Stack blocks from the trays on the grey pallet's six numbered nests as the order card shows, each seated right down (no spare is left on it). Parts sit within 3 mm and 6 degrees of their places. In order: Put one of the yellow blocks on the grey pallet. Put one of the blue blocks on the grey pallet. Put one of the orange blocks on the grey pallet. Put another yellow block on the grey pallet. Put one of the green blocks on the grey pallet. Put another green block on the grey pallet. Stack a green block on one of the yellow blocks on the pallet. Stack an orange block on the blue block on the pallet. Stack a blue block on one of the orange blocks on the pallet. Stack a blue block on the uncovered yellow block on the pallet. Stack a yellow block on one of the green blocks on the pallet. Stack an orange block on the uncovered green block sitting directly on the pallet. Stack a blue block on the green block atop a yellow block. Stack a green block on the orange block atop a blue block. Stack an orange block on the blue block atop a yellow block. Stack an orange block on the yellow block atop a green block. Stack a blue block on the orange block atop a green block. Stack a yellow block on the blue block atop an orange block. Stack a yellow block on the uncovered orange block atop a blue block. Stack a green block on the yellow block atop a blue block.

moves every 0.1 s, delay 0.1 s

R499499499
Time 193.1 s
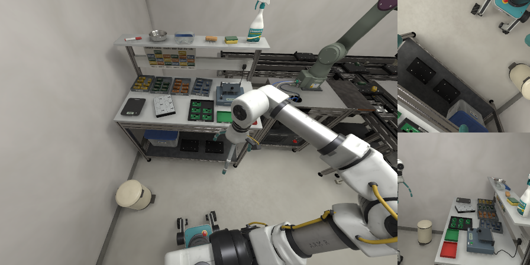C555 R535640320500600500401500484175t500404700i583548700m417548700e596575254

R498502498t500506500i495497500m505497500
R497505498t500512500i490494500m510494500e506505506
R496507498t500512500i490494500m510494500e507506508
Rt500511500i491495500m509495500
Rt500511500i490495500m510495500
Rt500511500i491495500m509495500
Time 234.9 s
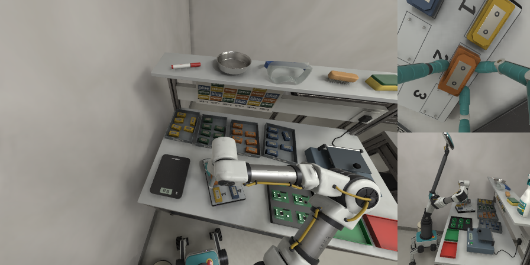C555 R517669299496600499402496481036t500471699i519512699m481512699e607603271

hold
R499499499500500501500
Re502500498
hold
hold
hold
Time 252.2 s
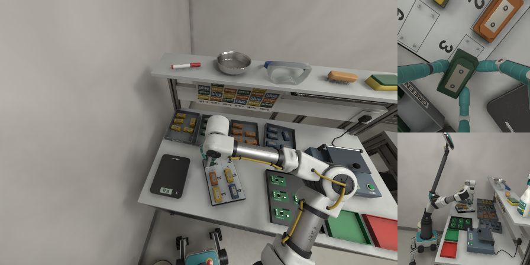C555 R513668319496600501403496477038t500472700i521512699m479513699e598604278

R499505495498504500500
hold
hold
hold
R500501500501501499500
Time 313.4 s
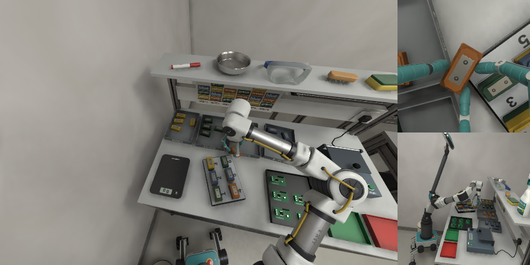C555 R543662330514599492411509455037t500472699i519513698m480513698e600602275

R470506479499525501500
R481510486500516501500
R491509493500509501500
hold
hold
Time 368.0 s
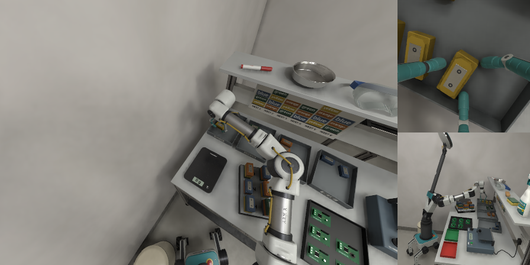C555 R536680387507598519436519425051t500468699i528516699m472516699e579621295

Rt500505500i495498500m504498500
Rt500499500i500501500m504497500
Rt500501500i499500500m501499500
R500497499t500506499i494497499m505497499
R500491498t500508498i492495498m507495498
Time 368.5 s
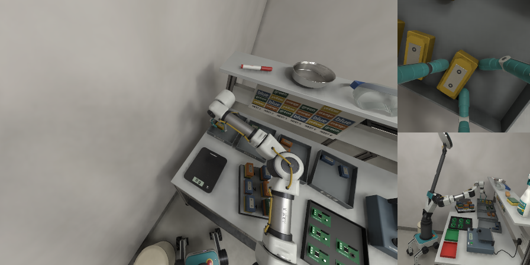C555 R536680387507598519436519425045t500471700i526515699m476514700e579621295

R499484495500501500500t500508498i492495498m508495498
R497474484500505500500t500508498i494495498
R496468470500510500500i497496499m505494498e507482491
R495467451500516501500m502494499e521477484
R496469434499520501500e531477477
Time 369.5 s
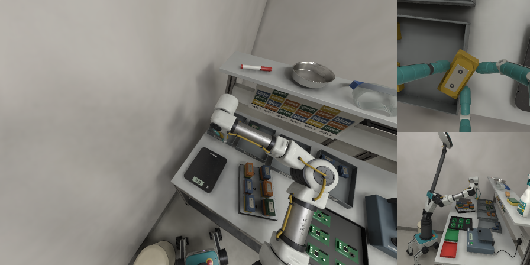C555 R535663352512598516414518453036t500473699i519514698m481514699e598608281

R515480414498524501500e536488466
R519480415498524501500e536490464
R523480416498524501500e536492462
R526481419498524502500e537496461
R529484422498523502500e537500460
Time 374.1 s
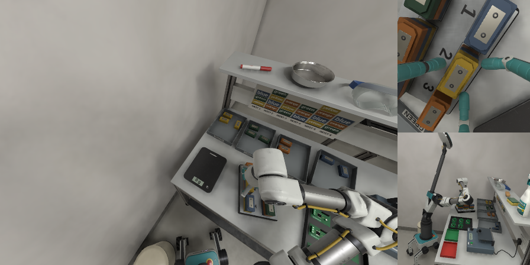C555 R557662289511599504402510518054t500466699i529517699m471517700e629616254

R496470510509495493500
R494473529508489492500e483484512
R492481548506483491500e479489521
R490493567503478491500e476496530
R489502578501475491500e475503535
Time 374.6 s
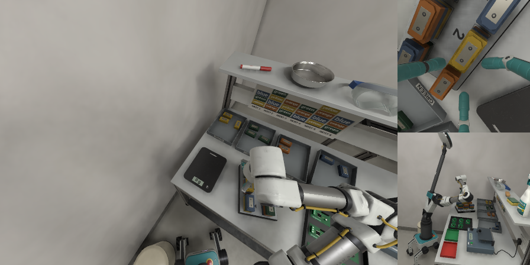C555 R556653300519597515402518507055t500466699i529517699m471517700e622610260

R489508582500474492500e474508537
R489511584500473492500e473505533
R489513585500473492500e471500529
R489514585501472492500e470502529
R489513585501472492500e469506530
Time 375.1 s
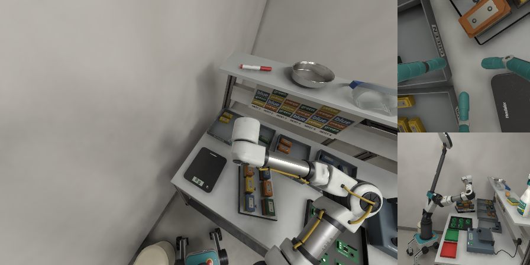C555 R552656332523595521408528473055t500466699i529517699m471517700e610610273

R490514585501472492500e467510532
R490514586501472492500e465512532
R490514585501472493500e464514531
R490514585501472493500e460516532
R490514585501472494500e457519531
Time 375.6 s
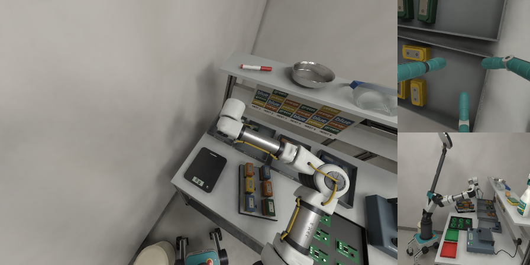C555 R548662367523593529428536441055t500466699i529517699m471517700e596613285

R491515582499473497500e452522532
R492517576496475499500e446526530
R494518560495479501500
R496517543496484502500
R498513525496489503500
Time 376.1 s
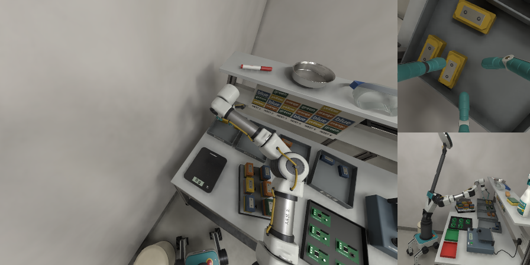C555 R545669396515594530452533419055t500466699i529517699m471517700e576621296

R500509513495494504500
hold
R499502501498499502500
hold
hold
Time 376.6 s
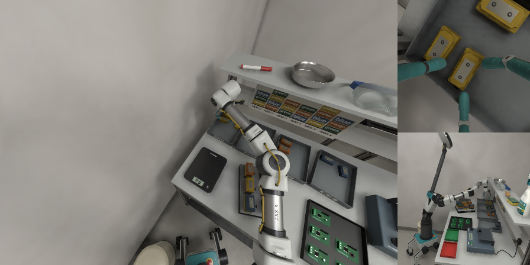C555 R544673402510596525457527414055t500466699i529517699m471517700e570624298

hold
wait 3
R499498497
R499498496
hold
hold
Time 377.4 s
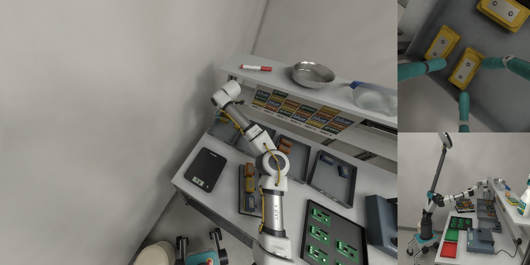C555 R544673401509596526457527414055t500466699i529517699m471517700e570623298

hold
R499500498
R499507498497500502500
R498515498494499504500
R498521498494499504500
R498521498495500503500
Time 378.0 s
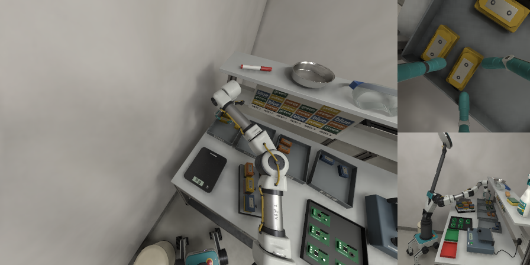C555 R544675401507597522457523413055t500466699i529517699m471517700e568626299

R499514497
hold
hold
hold
hold
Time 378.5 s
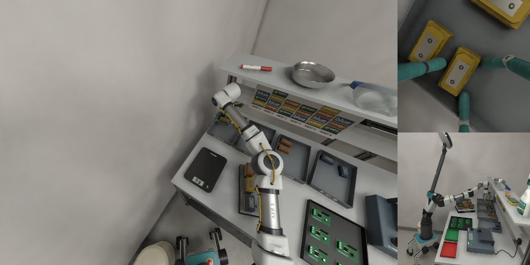C555 R543680401505598519456519412055t500466699i529517699m471517700e567628300

Rt500505500i496497500m504497500
Rt500510500i492495500
Rt500505500i496498500m504497500
Rt500499500i496498500m504497500
Rt500499500i496497500m505497500
R499498498t500503499i499499499m502499499
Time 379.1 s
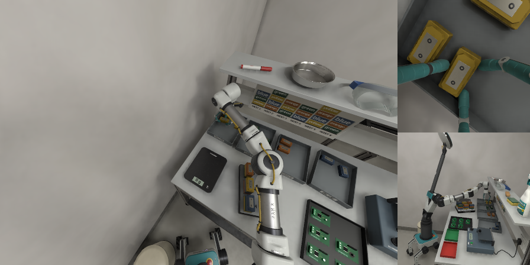C555 R543680401505598519456519412044t500470700i523514699m476514700e567628300

R500494497t500508498i495496498m506497498
R499489497502500499500t500509498i494496498m506496498
R500482492505502498500
R503477483509505496500e536487490
R507474470510509496500e551483483
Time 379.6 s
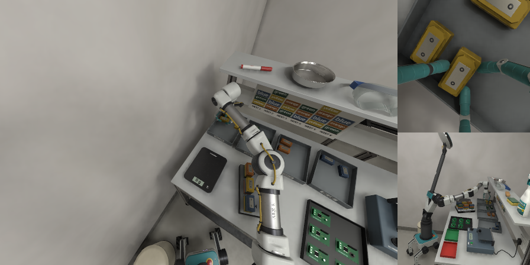C555 R544677400507597521456522413038t500472699i520514698m481513699e572625298

R512474452507514499500i497494499e560484477
R516477437504519502500e562486473
R520481426504522502500e564489468
R520484422505523500500
R518490427505521499500
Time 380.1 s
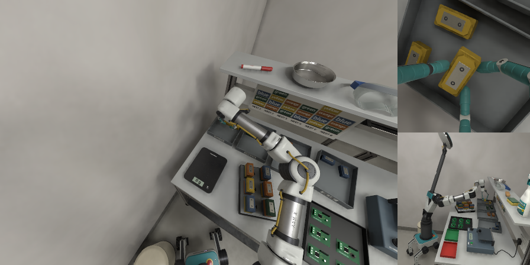C555 R550668380514595529439531427038t500472699i521514699m481513699e598619286

R515497438504518498500
R510504457502513499500
R506506473500509499500
R502504486499505500500
hold
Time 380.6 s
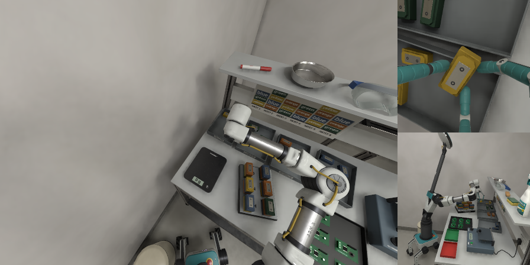C555 R555668362521593530426535443038t500472699i521514699m481513699e608620281

hold
hold
hold
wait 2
Ri497493499m501496499
R499499500
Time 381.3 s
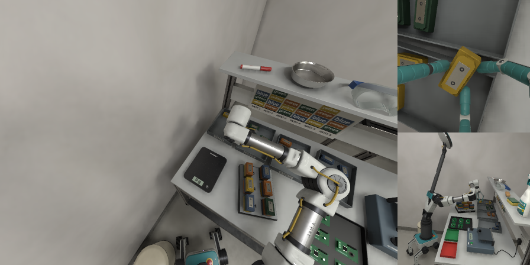C555 R555669361521593529425535444038t500472699i521514699m481513699e608620280

hold
hold
hold
hold
B499499494
B498499479
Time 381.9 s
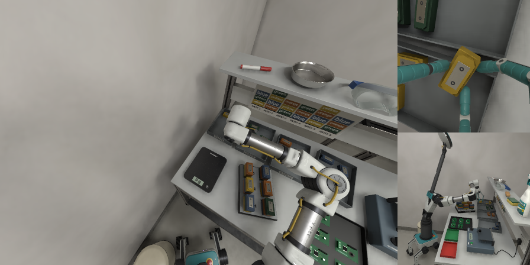C555 R555669361521593529425535444038t500472699i521513699m481513698e608620280

B496498461
B494497447
B492496440
B492496440
B494497447
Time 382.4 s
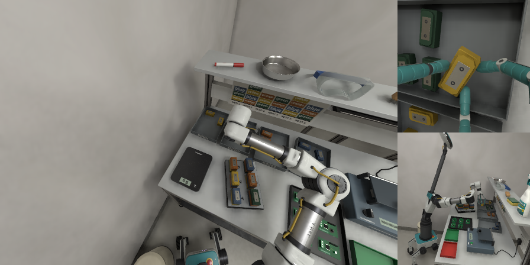C555 R556669361521593529425535444038t500472699i521513699m481513698e611620278

Rm500496500 B496498461
B497499479
hold
hold
hold
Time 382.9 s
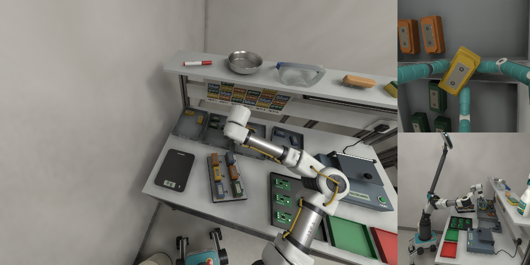C555 R554669361521593529425535443038t500472699i521513699m481513699e607620281

hold
hold
hold
hold
R498492495499502500500
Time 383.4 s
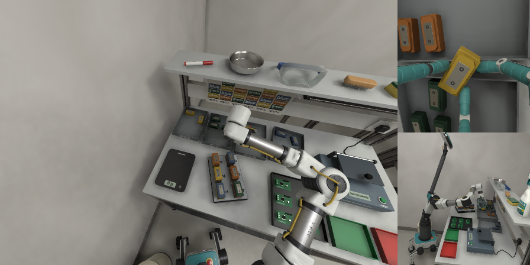C555 R555669361521593529425535444038t500472699i521513699m481513699e608620281

R497483488499505501500
R492470474497510502500e496485495
R489461459496514504500e496472488
R486458448495516505500e497468484
R485461441495518505500e499471483
